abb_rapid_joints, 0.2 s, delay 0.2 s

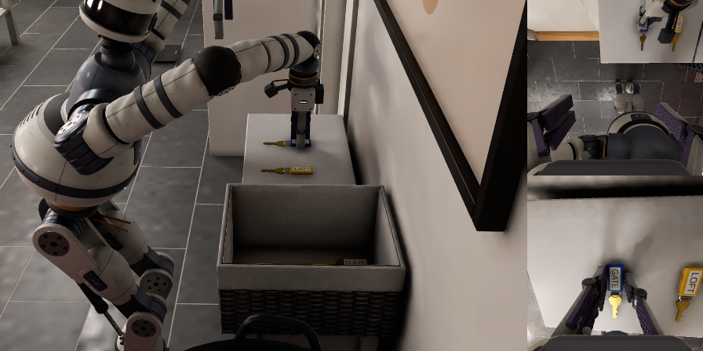R joints 145 1 60 69 -47 -76 55, 466 19 21, 0 6 -100, 0 -100 -6, 27. L joints 162 31 97 93 -41 -115 77, 279 122 248, 0 0 -100, 0 -100 0, 120. Torso joints 381. Camera 397 -1215 725, -1 83 -55, 100 2 0
T_ROB_R: MoveAbsJ [144.6,1.4,60.2,69.5,-46.7,-75.8,54.8], vmax, fine, tool0;
T_ROB_R: g_MoveTo 27.2;
T_ROB_L: MoveAbsJ [162.1,31.0,96.8,93.4,-40.8,-115.3,77.0], vmax, fine, tool0;
T_ROB_L: g_MoveTo 120.0;
Set_torso [380.9];

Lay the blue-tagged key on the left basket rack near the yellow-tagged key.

T_ROB_R: MoveAbsJ [144.9,1.6,60.4,69.2,-46.4,-76.3,54.5], vmax, fine, tool0;
T_ROB_R: g_MoveTo 39.4;
